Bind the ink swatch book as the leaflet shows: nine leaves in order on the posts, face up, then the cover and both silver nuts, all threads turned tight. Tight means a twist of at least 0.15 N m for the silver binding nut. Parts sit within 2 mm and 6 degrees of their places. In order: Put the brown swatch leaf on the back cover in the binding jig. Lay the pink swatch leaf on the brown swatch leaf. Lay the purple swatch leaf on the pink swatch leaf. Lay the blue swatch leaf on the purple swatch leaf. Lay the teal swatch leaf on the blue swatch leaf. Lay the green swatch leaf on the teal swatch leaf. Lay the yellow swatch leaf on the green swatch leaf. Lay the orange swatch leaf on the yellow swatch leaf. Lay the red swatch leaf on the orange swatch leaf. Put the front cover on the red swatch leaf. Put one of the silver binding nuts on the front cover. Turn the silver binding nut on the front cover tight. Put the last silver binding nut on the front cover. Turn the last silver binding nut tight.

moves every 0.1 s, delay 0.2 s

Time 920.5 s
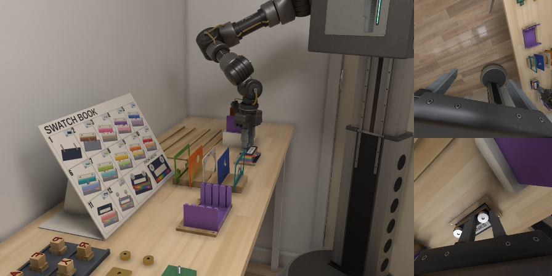C518 R538617586500600500568500574029e505527633 L588509432500600500439500579110e648431448

R500500500500454500500
R500499500500441499500e497494497
R500499500500438499500
R501500500499439500500
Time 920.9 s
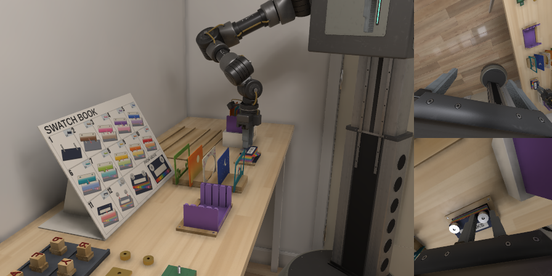C518 R538617586500600500541500591030e504526632 L588509432500600500439500579110e648431448

R501500500499439500500
R500500500500438500500e496493495
R500500500500438500500
R500500500500438500500
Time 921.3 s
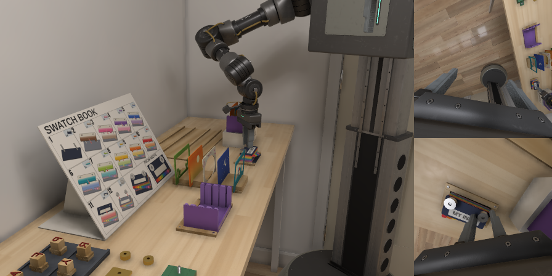C518 R538617586500600500467500594030e504524632 L588509432500600500439500579110e648431448

R500499500500438500500
R500500500500438500500
R500500500500438499500e497493495
R500500500500439499500
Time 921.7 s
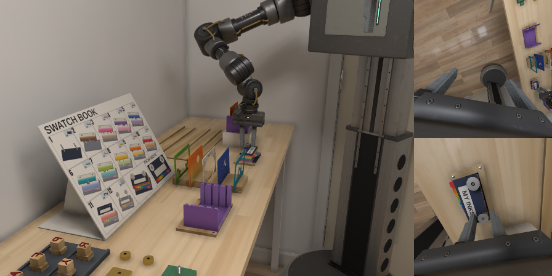C518 R538617586500600500403500525030e502522630 L588509432500600500439500579110e648431448

R500499500500438500500
R500500500500438500500
R500500500500439500500
R500500500500441500500e497494495
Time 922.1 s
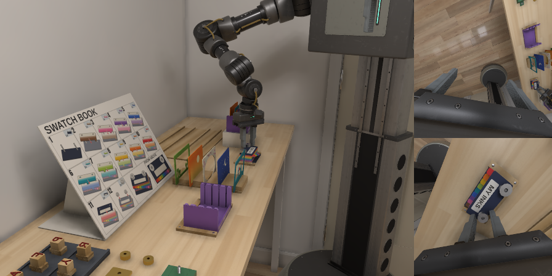C518 R538617586500600500419500442030e502520628 L588509432500600500439500579110e648431448

R501500500500446500495
R500500500500464500500
R500500500500482499495
R500500501500494499495
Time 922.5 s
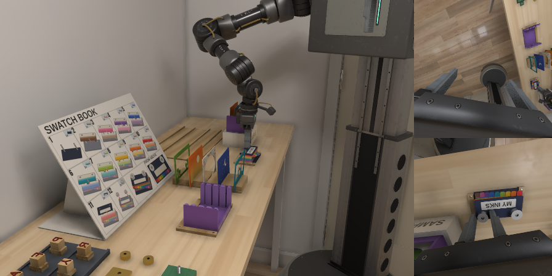C518 R538617586500600500487500401029e501518625 L588509432500600500439500579110e648431448

hold
R500500500500500500495
hold
R500500500500500500495
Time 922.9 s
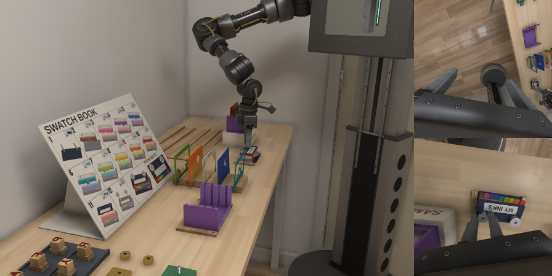C518 R538617586500600500504500400022e501517626 L588509432500600500439500579110e648431448

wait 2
R500500500500508500500
R500500500500519500500
R500500500500534500500
R500500500500546501500
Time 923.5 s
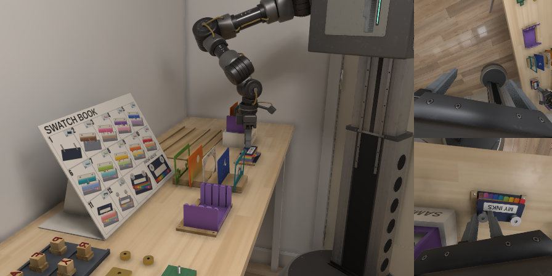C518 R538617586500600500497500400022e501518626 L588509432500600500439500579110e648431448

R500500500500553501500e501503501
R500500500500555500500
R500500500500555500500
R501500500500556500500
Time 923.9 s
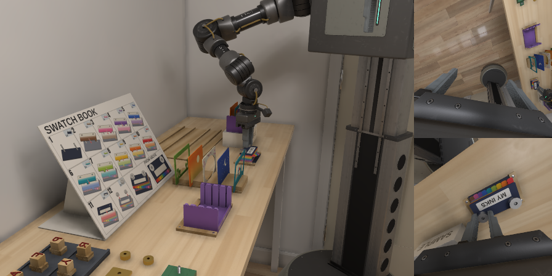C518 R538617586500600500437500422022e501519627 L588509432500600500439500579110e648431448

R501500500500555500500
R500500500500556500500
R500500500500555500500e502503502
R500500500500555500500
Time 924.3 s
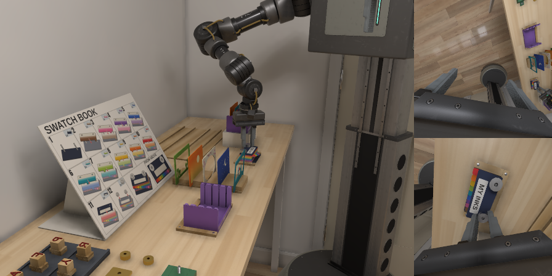C518 R538617586500600500401500489022e502521629 L588509432500600500439500579110e648431448

R500500500500556500500
R500500500501554500500
R500500500501548500500
R500500500500543500500
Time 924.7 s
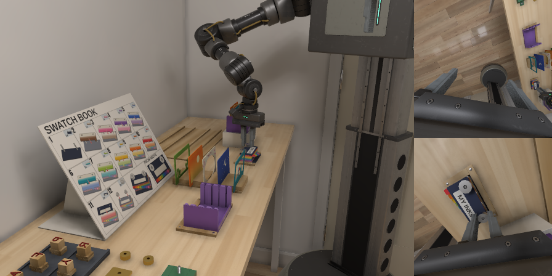C518 R538617586500600500421500562022e503523631 L588509432500600500439500579110e648431448

R501500500500535500500e501501501
R501500500500527500500
R500500500500516500500
R500500500500506500505
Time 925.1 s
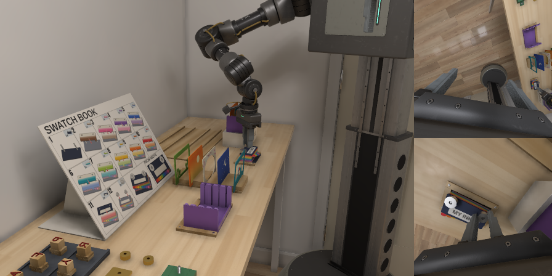C518 R538617586500600500466500594022e504524631 L588509432500600500439500579110e648431448

R500500500500501500505
hold
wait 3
R500500500500508500505
R500500500500517501500
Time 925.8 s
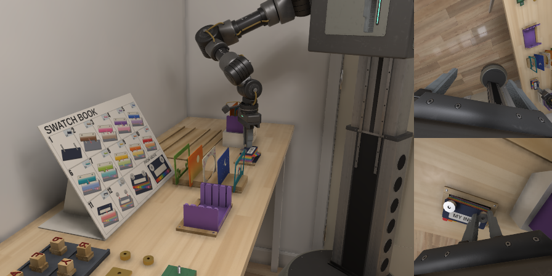C518 R538617586500600500475500597021e504524632 L588509432500600500439500579110e648431448

R500500500500528501500
R500500500500534500500
R500500500500533500500
R500500500500527500500
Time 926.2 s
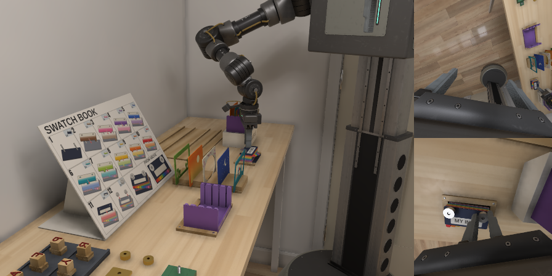C518 R538617586500600500502500600021e504525632 L588509432500600500439500579110e648431448

R500500500500517500505
hold
hold
hold
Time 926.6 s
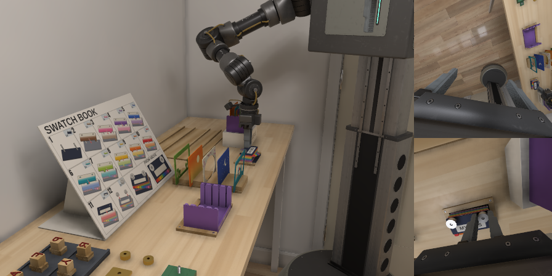C518 R538617586500600500533500595022e505526633 L588509432500600500439500579110e648431448

hold
hold
R500500500500500500516
hold
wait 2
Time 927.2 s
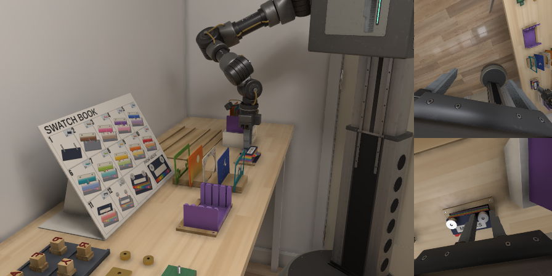C518 R538617586500600500534500594036e505526633 L588509432500600500439500579110e648431448

R501493499e496494496
R502482498e491482489
R507473490e487472472
R518469479e487466449
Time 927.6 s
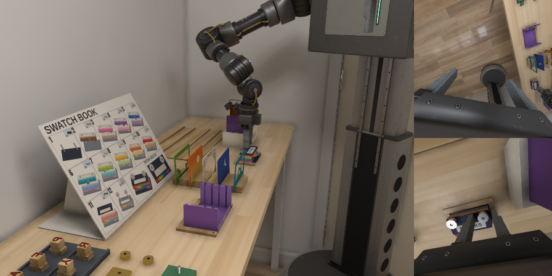C518 R538616586500600500534500594038e504525632 L588509432500600500439500579110e648431448

R526470468500500500540e492467431
R530471463501500500540e499467423
R530471464501500500540e507465423
R527469468501500500540e511462432
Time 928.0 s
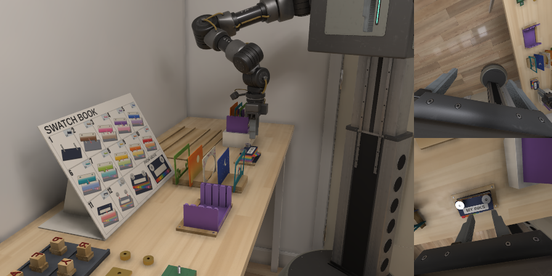C518 R544605579500600499534501594038e500513614 L588509432500600500439500579110e648431448

R521472476500500500540e511469452
R515479483500500499535e510477469
R509488490e507488483
R504495496e504496493
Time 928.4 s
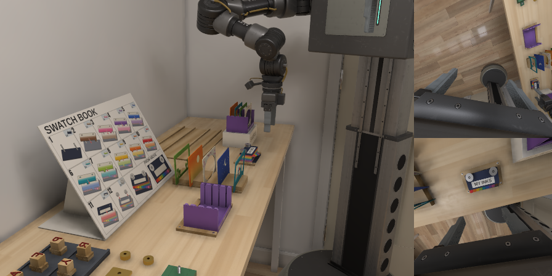C518 R555594567500600500534500594082e504499587 L589510431500600500439500579110e648431448

Re500500500
hold
hold
R500500500
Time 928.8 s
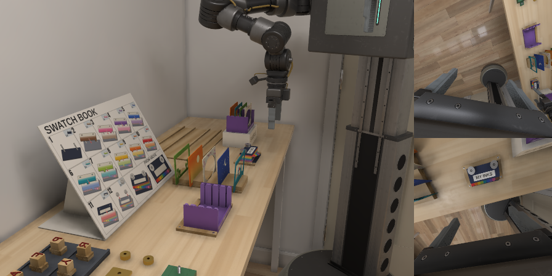C518 R558590564500600500534500594110e506496583 L588509432500600500439500579110e648431448

hold
hold
hold
hold
